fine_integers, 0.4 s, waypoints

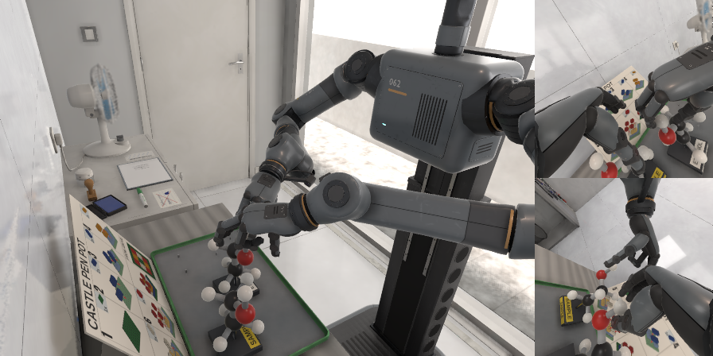R 560 -16 1016, 50 11 -86, 58 69 43, 37, tips 17 20 124, 26 73 124, 6 73 124, -13 41 64. L 596 52 1047, 16 -32 -93, -82 48 -30, 94, tips 17 9 123, 28 -100 125, 6 -102 125, -13 -40 67. Base. Camera 838 536 1481, -44 -76 -47, -87 49 2
55993,-1603,101578,10113,24697,4235,3684,1662,1982,12372,2589,7282,12434,560,7349,12446,-1322,4093,6418,59632,5166,104680,14882,-26860,5686,9353,1738,860,12294,2848,-10039,12534,560,-10247,12470,-1311,-4034,6667,0,0,0

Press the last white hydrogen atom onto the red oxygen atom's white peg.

54436,-4888,104723,10328,24632,4088,6534,1670,331,12386,2799,8983,12437,560,9024,12447,-1332,4058,6608,59636,5160,104705,14883,-26863,5688,9380,1722,872,12387,2909,-10228,12532,560,-10291,12474,-1320,-4033,6678,2,0,-3
